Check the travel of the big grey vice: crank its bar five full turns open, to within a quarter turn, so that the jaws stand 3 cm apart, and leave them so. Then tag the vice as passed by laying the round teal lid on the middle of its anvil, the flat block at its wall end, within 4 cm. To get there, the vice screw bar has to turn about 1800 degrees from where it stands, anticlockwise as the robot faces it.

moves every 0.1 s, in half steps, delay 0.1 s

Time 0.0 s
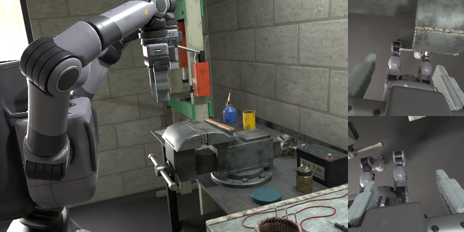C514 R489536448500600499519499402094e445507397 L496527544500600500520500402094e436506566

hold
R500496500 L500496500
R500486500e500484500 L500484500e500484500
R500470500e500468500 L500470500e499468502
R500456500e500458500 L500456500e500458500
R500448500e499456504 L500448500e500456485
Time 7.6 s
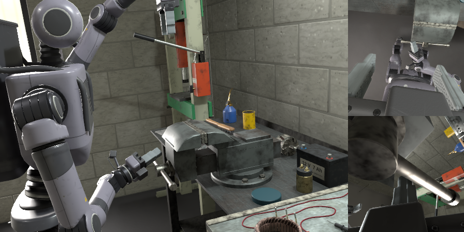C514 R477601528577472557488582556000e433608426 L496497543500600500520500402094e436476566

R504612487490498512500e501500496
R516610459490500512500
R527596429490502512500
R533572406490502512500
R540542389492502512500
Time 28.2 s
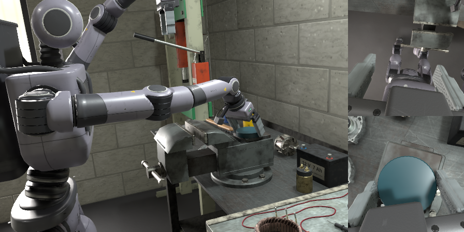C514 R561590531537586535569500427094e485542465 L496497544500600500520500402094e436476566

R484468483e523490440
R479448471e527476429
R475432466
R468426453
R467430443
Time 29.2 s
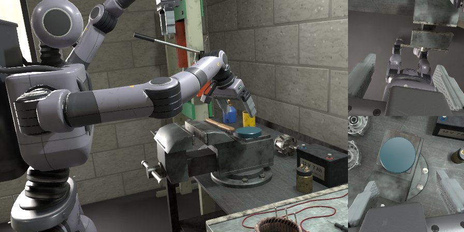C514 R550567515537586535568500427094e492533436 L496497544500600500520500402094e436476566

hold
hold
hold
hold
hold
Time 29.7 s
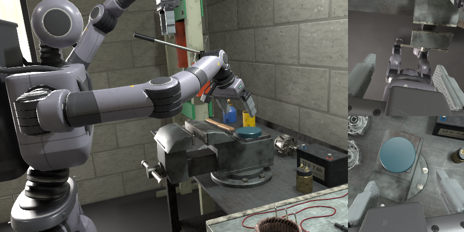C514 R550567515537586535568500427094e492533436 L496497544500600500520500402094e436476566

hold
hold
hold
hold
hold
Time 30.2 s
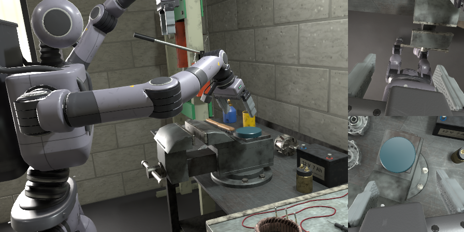C514 R550567515537586535568500427094e492533436 L496497544500600500520500402094e436476566

done
